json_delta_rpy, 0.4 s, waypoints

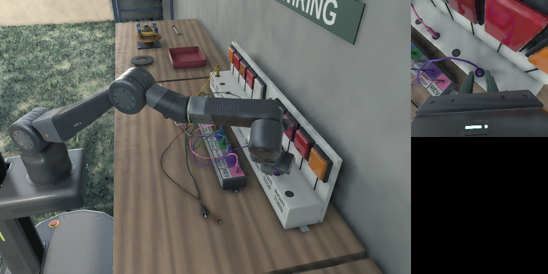R 778 -328 895, 41 40 -82, 70 -71 0, 25. Base. Camera 407 -982 1520, 19 79 -58, 97 -23 0

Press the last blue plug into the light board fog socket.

{"arm": {"position": {"x": -35.7, "y": 18.6, "z": 58.9}, "rotation": {"roll": -4.4, "pitch": 4.5, "yaw": -9.1}}}
